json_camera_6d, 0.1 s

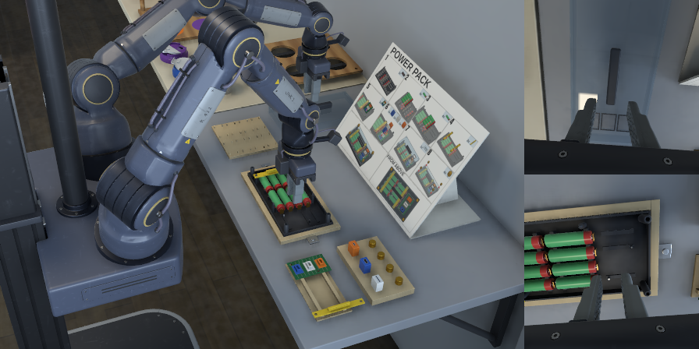R 75 44 1692, -1 78 62, 36 58 -73, 22. L 134 -223 2016, -2 78 62, 36 59 -72, 36. Base. Camera 1169, 2 -78 -63
{"right": {"position": [0.075, 0.044, 1.692], "rotation": [0.935, -0.212, 0.286, 0.355, 0.584, -0.730], "gripper": 0.022}, "left": {"position": [0.134, -0.223, 2.016], "rotation": [0.931, -0.211, 0.297, 0.364, 0.588, -0.723], "gripper": 0.036}, "base": [0.000, 0.000, 0.000]}

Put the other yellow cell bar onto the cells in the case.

{"right": {"position": [0.094, 0.086, 1.643], "rotation": [0.935, -0.211, 0.286, 0.355, 0.582, -0.732], "gripper": 0.022}, "left": {"position": [0.134, -0.223, 2.016], "rotation": [0.931, -0.212, 0.297, 0.364, 0.589, -0.722], "gripper": 0.036}, "base": [0.000, 0.000, 0.000]}
